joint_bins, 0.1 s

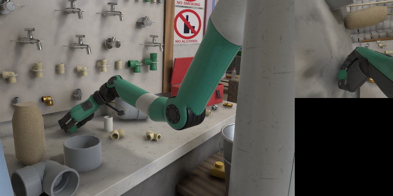R joints -44 21 78 47 -67 -120, 474 580 26, 44 55 -71, -79 62 0, 32, tips 21 28 154, 30 82 155, 6 80 155. Camera -595 178 428, 97 8 -24, 8 -100 1

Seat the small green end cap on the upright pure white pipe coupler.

128 128 128 128 128 128 34 129 133 127 128 124 127 128 128 128
